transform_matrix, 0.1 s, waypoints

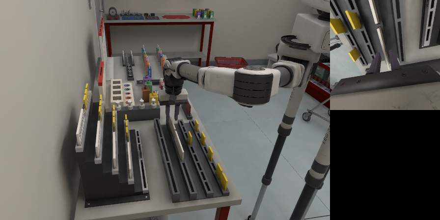R 664 -16 87, 0 0 -100, 98 22 0, 24. Base. Camera 661 870 656, 3 -86 -52, -100 -5 3
matrix: -0.222 0.975 0.004 0.664 0.975 0.222 -0.003 -0.016 -0.004 0.003 -1.000 0.087; gripper: 0.024
base: 0.000 0.000 0.000

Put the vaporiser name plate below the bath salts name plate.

matrix: -0.224 0.975 0.000 0.664 0.974 0.224 -0.006 -0.016 -0.006 -0.002 -1.000 0.060
